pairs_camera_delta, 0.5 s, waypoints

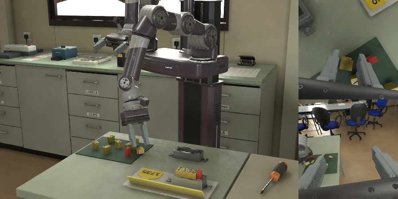R -188 -214 1747, -45 51 -73, -89 -22 40, 94. L -33 157 1458, 20 96 -18, -92 12 -37, 38. Base. Camera 578, -1 -96 -26

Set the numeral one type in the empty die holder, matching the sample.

R: position x=+1 y=+0 z=-1 rotation rx=+0.3 ry=-0.1 rz=+0.1 | L: position x=+0 y=+19 z=+5 rotation rx=+0.1 ry=+0.5 rz=+0.1 | base forward=+1 left=+1 turn_left=+0.0
